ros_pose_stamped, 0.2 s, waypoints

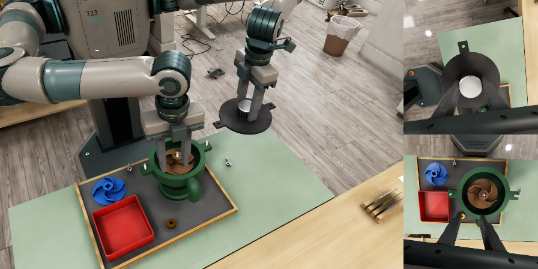R 694 -38 197, 1 0 -100, 12 99 0, 45. L 624 227 214, 0 0 -100, 100 -5 0, 54. Base. Camera 1121 -231 781, -59 37 -72, 49 87 5
right_pose: {position: {x: 0.6942, y: -0.0381, z: 0.1970}, orientation: {x: 0.059, y: 0.998, z: -0.002, w: 0.003}}
right_gripper: {position: 0.0448}
left_pose: {position: {x: 0.6237, y: 0.2271, z: 0.2138}, orientation: {x: -0.724, y: -0.690, z: 0.003, w: 0.000}}
left_gripper: {position: 0.0535}
base: {forward: 0.0000, left: 0.0000, turn_left: 0.000}

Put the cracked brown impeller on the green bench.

right_pose: {position: {x: 0.6476, y: -0.0082, z: 0.1921}, orientation: {x: 0.060, y: 0.998, z: 0.000, w: -0.001}}
left_pose: {position: {x: 0.6239, y: 0.2272, z: 0.2143}, orientation: {x: -0.724, y: -0.690, z: 0.002, w: 0.001}}
left_gripper: {position: 0.0438}
